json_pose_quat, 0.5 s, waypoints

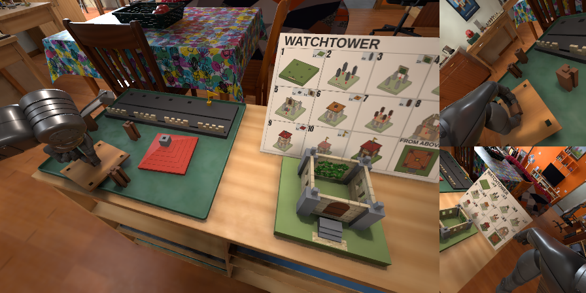R 429 -431 307, 0 0 -100, 98 22 0, 96, tips 15 -12 123, 21 106 124, 4 106 125, -13 107 122, -28 104 102. L 492 434 43, 0 0 -100, -35 -94 0, 19, tips 15 -31 124, 24 -65 125, 6 -65 125, -10 -40 64, -21 -39 58. Base. Camera 250 16 419, 65 16 -74, 17 -98 -6
{"right": {"position": [0.429, -0.431, 0.307], "rotation": [0.000, -0.624, -0.781, 0.000], "gripper": 0.096, "thumb": [0.015, -0.012, 0.123], "index": [0.021, 0.106, 0.124], "middle": [0.004, 0.106, 0.125], "ring": [-0.013, 0.107, 0.122], "little": [-0.028, 0.104, 0.102]}, "left": {"position": [0.492, 0.434, 0.043], "rotation": [0.001, -0.984, 0.177, 0.000], "gripper": 0.019, "thumb": [0.015, -0.031, 0.124], "index": [0.024, -0.065, 0.125], "middle": [0.006, -0.065, 0.125], "ring": [-0.010, -0.040, 0.064], "little": [-0.021, -0.039, 0.058]}, "base": [0.000, 0.000, 0.000]}

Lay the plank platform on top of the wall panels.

{"right": {"position": [0.429, -0.430, 0.307]}, "left": {"position": [0.493, 0.434, 0.063], "gripper": 0.004, "thumb": [0.016, -0.047, 0.119], "index": [0.023, -0.057, 0.123], "middle": [0.006, -0.057, 0.122], "ring": [-0.009, -0.040, 0.058], "little": [-0.020, -0.039, 0.053]}}
